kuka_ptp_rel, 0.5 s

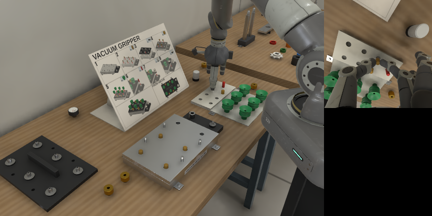R joints 67 55 -30 93 25 49 -12, 73 -589 848, 0 0 -100, -45 -90 0, 8, tips 0 -17 175, 30 106 171, 0 14 177, -30 106 171. Torso joints 818. Base. Camera 562 501 1510, -19 -80 -56, -97 23 0

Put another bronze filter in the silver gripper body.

PTP_REL {A1 -10.03, A2 -9.41, A3 -2.08, A4 12.49, A5 0.01, A6 -3.28, A7 5.34}
GRIP(0.0)
SET_index({index_x 0.0, index_y -4.1, index_z 2.4})
SET_ring({ring_x 0.0, ring_y -4.1, ring_z 2.4})
